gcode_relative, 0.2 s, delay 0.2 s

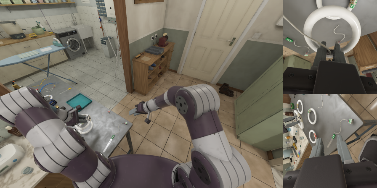R 395 88 214, 8 73 -68, 34 -66 -67, 33. L 358 443 152, 38 -23 -90, 85 48 23, 19. Base. Camera 23 7 783, 70 4 -71, 6 -100 0

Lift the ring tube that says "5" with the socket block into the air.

T1 G91 G1 X12.7 Y42.8 Z-8.7 A7.2 B-3.9 C1.0 S32.7
T2 G91 G1 X18.1 Y-39.9 Z5.0 A2.8 B-5.7 C-9.2 S0.0
